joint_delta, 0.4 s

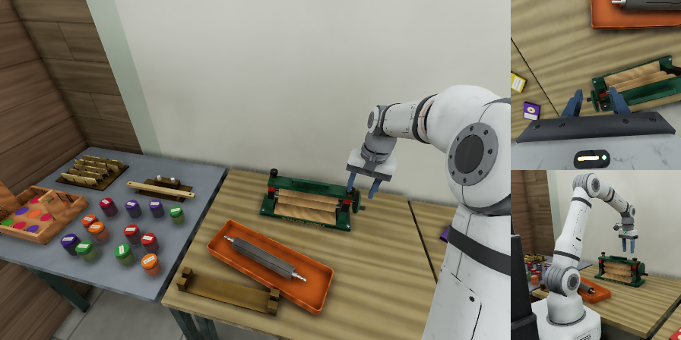R joints -14 23 94 0 63 14, 579 130 247, -1 0 -100, 1 100 0, 50. Torso joints 481. Camera 0 188 728, 69 34 -63, 44 -90 0

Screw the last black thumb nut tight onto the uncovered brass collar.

done
